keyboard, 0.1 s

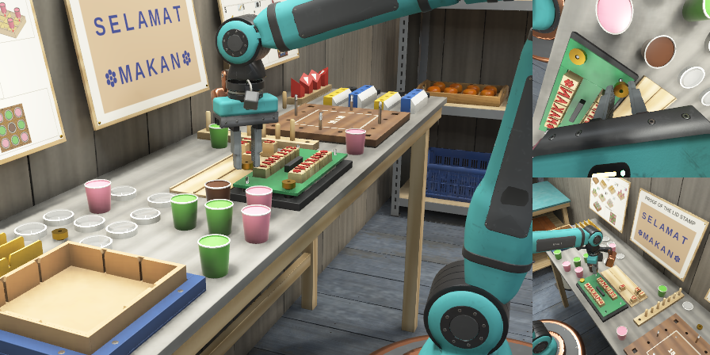R -41 381 1255, 0 100 0, -93 0 -37, 25. Camera 455, 0 31 95, 100 1 0

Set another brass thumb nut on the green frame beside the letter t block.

> x10
